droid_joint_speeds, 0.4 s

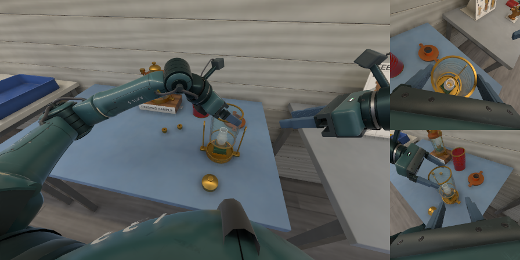R joints 45 52 -19 131 -100 82 9, 428 -157 263, 49 58 -65, 77 -64 0, 48. L joints 71 35 -64 112 -112 64 18, 492 -3 212, 41 -61 -68, -83 -56 1, 100. Torso joints 356. Base. Head 13 44. Camera 110 18 488, 70 16 -70, 22 -98 0

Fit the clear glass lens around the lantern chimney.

[0.00, 0.00, 0.00, 0.00, 0.00, 0.00, 0.00, 0.57, -0.17, 0.03, -0.08, 0.01, -0.16, -0.14, -0.02, 0.17, 0.000, 0.000, 0.000, 0.000, 0.00, 0.00]
